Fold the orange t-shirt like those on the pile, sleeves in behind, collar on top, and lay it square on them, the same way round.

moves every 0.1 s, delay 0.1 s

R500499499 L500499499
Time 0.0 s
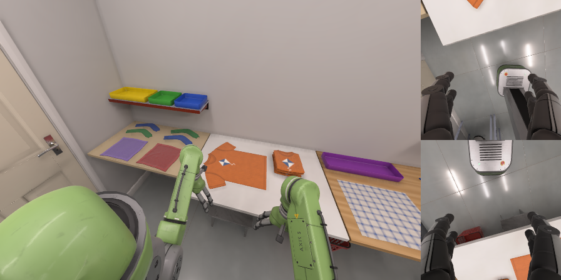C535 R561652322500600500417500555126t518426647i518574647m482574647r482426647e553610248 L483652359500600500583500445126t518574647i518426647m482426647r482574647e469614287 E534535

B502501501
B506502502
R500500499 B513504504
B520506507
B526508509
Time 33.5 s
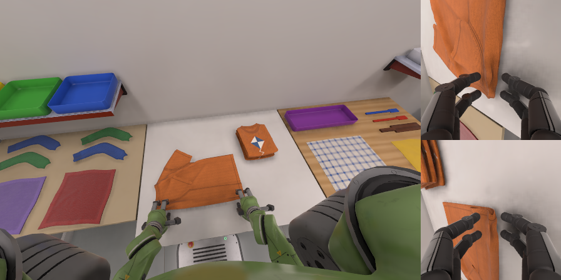C554 R537685304491582557512557419036t519474647i518526647m482526647r482474647e575614202 L449685291492582556512557419036t518526647i518474647m482474647r482526647e433617184 E492555

R502491490 L501491490
R502487491 L501487491
R501483494 L501483494
R500482496 L500482496
R500488499 L500488499
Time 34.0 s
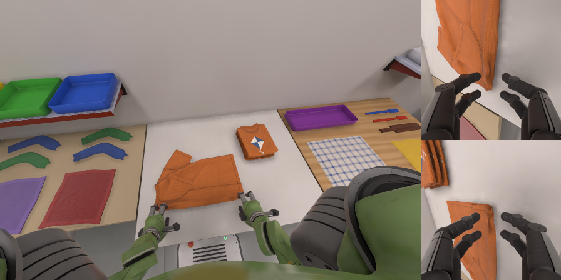C554 R538679299491582557512557419036t519474647i518526647m482526647r482474647e592610206 L449679286492582557512557419036t518526647i518474647m482474647r482526647e414611187 E492555

hold
hold
R500500500 L500500500
hold
hold
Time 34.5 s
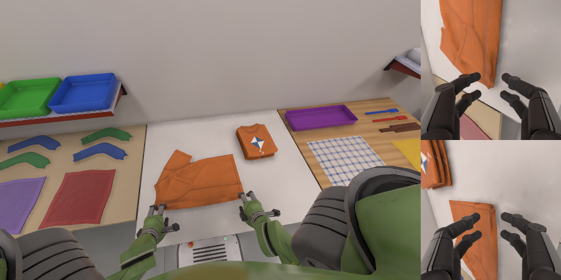C554 R538677298491582557512557419036t519474647i518526647m482526647r482474647e596609209 L449677285492582557512557419036t518526647i518474647m482474647r482526647e410610189 E492555

R499498507498500499500t500501500i500499500m500499500r500501500 L501498509498500500500t500499500i500501500m500501500r500499500
R498495514496500499500 L502495518496500500500
R497492519495500500500 L502492523495500500500
R496492521495500500500 L502492525494501499500
R495493524494500499500 L502493530494501499500
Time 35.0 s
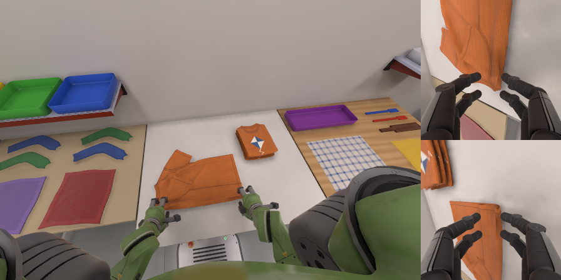C554 R537674304492585552512553416034t519475647i518525647m482525647r482475647e576614202 L450675292492585552512553416035t518525647i518475647m482475647r482525647e429617186 E492555

R496494526493500499500 L502494533494500499500
R496494528493500499500 L503494535493500499500
R496494529493500499500 L503494535492500499500
R495495529492500499500 L503495536492500499500
R495496530492500498500 L503496538492500499500e512520560
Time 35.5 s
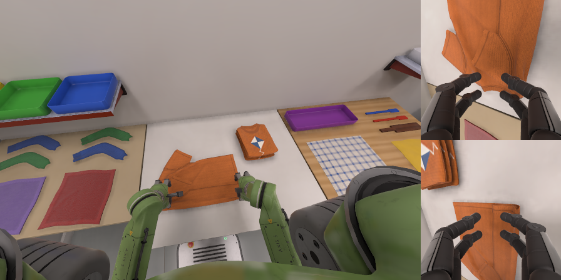C554 R535672317494591542513542410034t519475647i518525647m482525647r482475647e560628216 L451672309494591541512542410034t518525647i518475647m482475647r482525647e445632206 E492555

R495498530492500498500 L503498539492500499500e510516562
R495500531492500499500e485513551 L502499539491500499500
R495501531491500499500 L503501539491500498500
R495502531491500499500 L503503539491500498500
R495503530491500499500 L502504538492500499500
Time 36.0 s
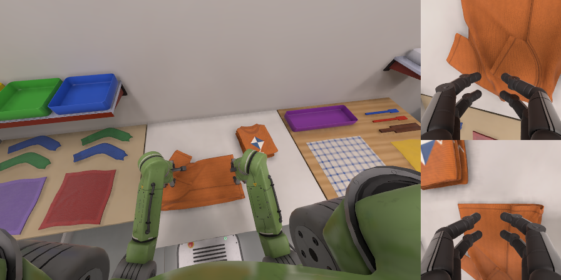C554 R532672333496596527514527405034t519475647i518525647m482525647r482475647e552637242 L453672329496596526513527404034t518525647i518475647m482475647r482525647e450639237 E492555

R496505529492500499500 L502505537492500499500
R496507528492500499500 L503506536493500499500
R496508527492500499500 L503508534493500499500
R496508525493500499500 L503509531493500499500
R497509523494500499500 L502509529494500499500
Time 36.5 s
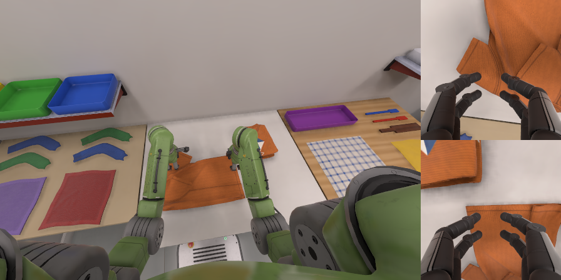C555 R530676347498599512514512402034t519475647i518525647m482525647r482475647e546637266 L454676348498599511513511402034t518525647i518475647m482475647r482525647e451635264 E492555

R497510521494500499500 L502509527495500499500
R497509519495500499500 L501509524495500499500
R497509517496500499500 L501509522495500499500
R498508514496500499500 L501508518496500499500
R499504508 L501504510
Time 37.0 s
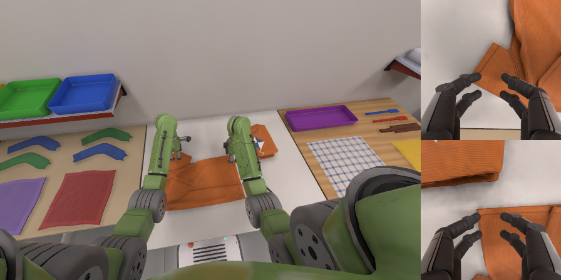C555 R528682358500600501514501401034t519475647i518525647m482525647r482475647e543634281 L455682361500600500514500401034t518525647i518475647m482475647r482525647e452629283 E492555

hold
hold
R500498498 L500498498
L500499499
hold
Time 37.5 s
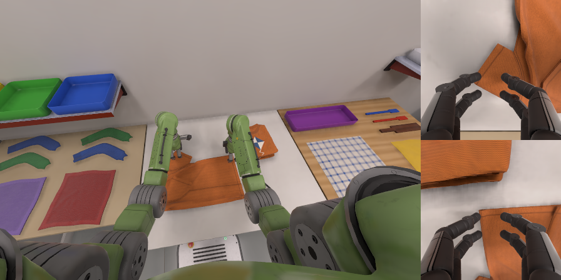C555 R528682359500600500514500401034t519475647i518525647m482525647r482475647e543633285 L455682363500600500514500401034t518525647i518475647m482475647r482525647e452628286 E492555

hold
hold
R500499498
hold
hold
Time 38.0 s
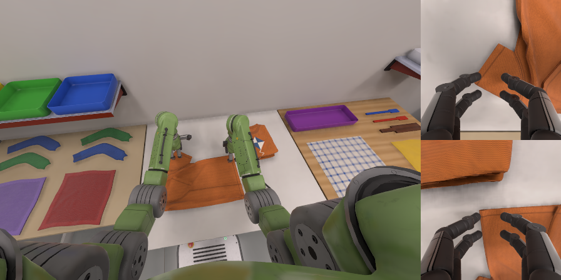C555 R528682359500600500514500401034t519475647i518525647m482525647r482475647e543633284 L455682363500600500514500401034t518525647i518475647m482475647r482525647e452628286 E492555

hold
R500503499 L500503499
R499506499 L500506499
R499508498 L499508498
R500509498 L499509498
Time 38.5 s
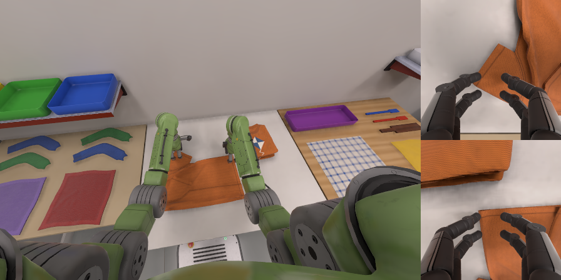C555 R528684359500600500514500401034t519475647i518525647m482525647r482475647e543634284 L455684363500600500514500401034t518525647i518475647m482475647r482525647e452628286 E492555

R500510498 L499510498500499500500
R500510498500500501500 L499510498
R499508498 L499508498
R499507498 L499507498
L500503499501500500500
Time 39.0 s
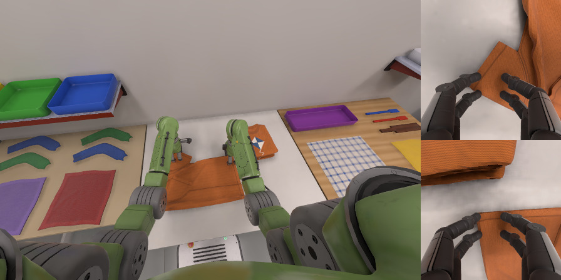C555 R528689358500600499514500401034t519475647i518525647m482525647r482475647e543635283 L454689362500600499514499401034t518525647i518475647m482475647r482525647e452630285 E492555

L500501499
hold
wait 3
L500498498
R501499498
hold
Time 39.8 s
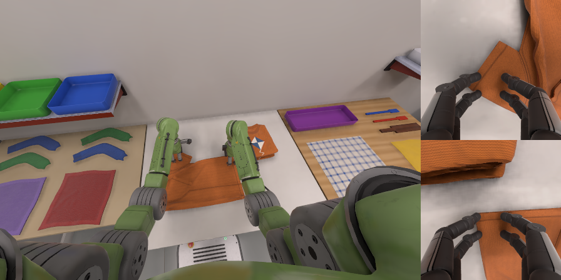C555 R528690358500600500514500401034t519475647i518525647m482525647r482475647e543636283 L454690362500600500514500401034t518525647i518475647m482475647r482525647e452630285 E492555

hold
hold
hold
R500501499 L500501499
R500503499 L500502499
R500504499 L500503499
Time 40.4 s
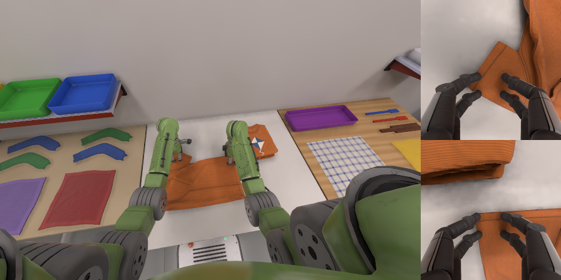C555 R528690358500600500514500401034t519475647i518525647m482525647r482475647e543636283 L454690362500600500514500401034t518525647i518475647m482475647r482525647e452630285 E492555

R500504499 L500503499
R500505499 L500503499
L500504499
R500504499t499499500r500499500
Lm500499500
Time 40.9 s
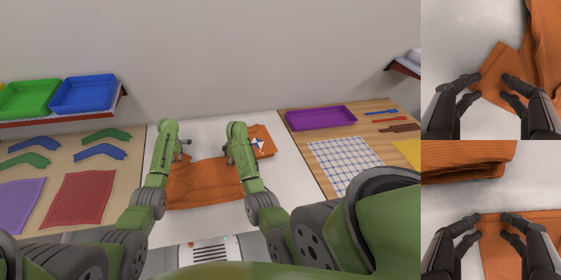C554 R528691359500600500514500401034t519475647i518525646m482525647r482476647e543636284 L454691363500600501514501401034t518525647i518475647m482475647r482525647e452630286 E492555

Lt500499499
R500503499t500502500i500498500m500498500r500501500 Lt500497499i500502500m500501500r500498500
Rt500506498i500492498m500492498r500508498 Lt500494498i500508498m500508498r500492498
Rt500511496i500484495m500484495r500516495 L500503498t500488497i500517495m500517495r500483495
Rt500514495i500481493m500480493r500519493 Lt500484494i500523491m500523491r500477491
R500502498t500507498i500490497m500489497r500510497 L500502498t500490497i500514495m500514495r500486495
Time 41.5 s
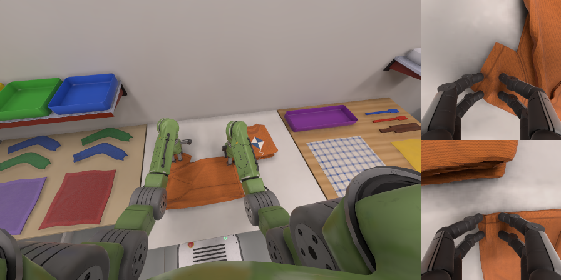C555 R528692359500600500514500401020t518481645i518518644m482518645r482483644e543636284 L454692363500600500514500401020t518519645i518483644m482483645r482518645e452630285 E492555

R500501498t500501501i500499501m500498501r500501501 Lt500497500i500503500m500503500r500497500
R500501498t500498502i500503503m500502502r500498502 L500500498t500501502i500497503m500499502r500501502
R500502498t500498502i500504503m500503502r500497502 L500502498t500502502i500496503m500497502r500503502
Rt500497502i500504502m500504502r500497502 Lt500503502i500496502m500497502r500503502
R500503499t500497502i500504502m500504502r500496502 Li500496502m500496502r500504502
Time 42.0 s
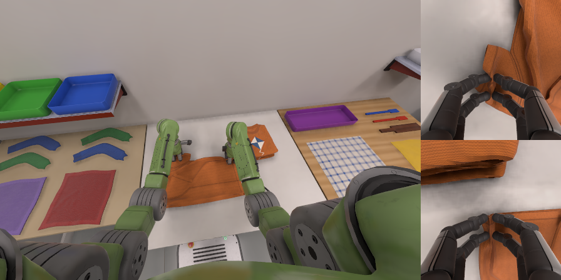C555 R528692359500600500514500401006t518488643i518510643m482510643r482489643e543636283 L454692362500600500514500401003t518511643i518491643m482491643r482510643e452631285 E492555

Ri500504502m500504502 Lt500504502i500496502r500504502
Rt500496502i500505502m500505502r500496502 L500503499t500505502i500495502m500495502r500505502
Rt500493502i500508502m500508502r500493502 Lt500507502i500492502m500492502r500507502
Rt500492502i500509502m500509502r500492502 Lt500509502i500490502m500490502r500509502
Rt500492502i500509503m500509502r500492502 Lt500508502i500491502m500491502r500509502
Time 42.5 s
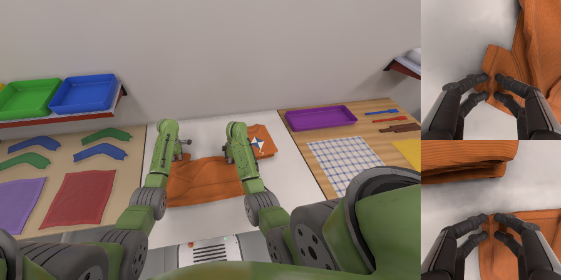C554 R528692359500600500514500401013t518485645i518514644m482514645r482485645e543636284 L454692363500600501514501401013t518515645i518486645m482486645r482514645e452631286 E492555

R500504498t500493502i500508503m500508502r500493502 Lt500507502i500492502m500492502r500508502
R500504498t500496501i500505502m500504501r500496501 L500503498t500504502i500496502m500496502r500504502
R500504498t500503500i500497500m500495499r500505499 Lt500497500i500506499m500506499r500494499
Rt500509497i500489496m500487496r500513496 Lt500489496i500517494m500517494r500483494
Rt500515495i500481492m500479492r500521492 Lt500482493i500525489m500525489r500475489
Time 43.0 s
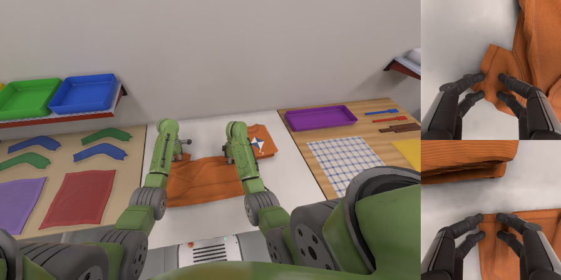C554 R528692359500600500514500401018t518482646i518516645m482516645r482483645e543636284 L454691363500600500514500401018t518518646i518484645m482484645r482516645e452630286 E492555

Rt500516494i500479490m500478490r500522490 L500502499i500520491m500520491r500480491
Rt500510496i500486494m500484493r500516493 Lt500492498i500511496m500513495r500487495
R500502498t500505499i500491498m500489497r500510497 L500501499t500495499i500507498m500509497r500492497
Rt500502500i500496499m500494498r500506498 L500502499t500498500i500503500m500505499r500495499
R500503498t500501501i500499501m500497500r500503500 L500503499t500499500i500501500m500502500r500498500
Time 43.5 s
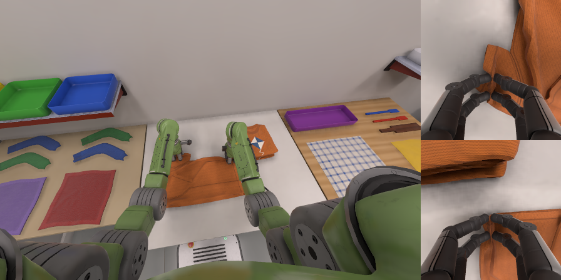C555 R528692359500600500514500401001t518490643i518507643m482508644r482491644e543636283 L454692362500600500514500401001t518510644i518493643m482492643r482508643e452631285 E492555

R500504498t500500501i500501501m500499500r500502500 Lt500501501i500499501m500500501r500500501
Rt500499502i500502502m500500501r500500501 Lt500502501i500498501m500499501r500501501
Ri500502502m500501501r500499501 Lt500502502i500497502m500498502r500502502
R500505498t500498501i500502501 Lt500502502i500497502r500502502
Rt500497501i500503501m500502501r500498501 L500504498t500503502i500496502m500497502r500503502
Rt500497502i500504502m500503502r500497502 Lt500502502i500496502m500496502r500504502
Rt500497502 L500504498t500500501i500502500m500502500r500498500
R500505498t500501500i500498500m500497499r500503499 Lt500496499i500507498m500508498r500493498
R500505498t500505499i500492498m500491497r500509497 L500504499t500495498i500509497m500509497r500492497
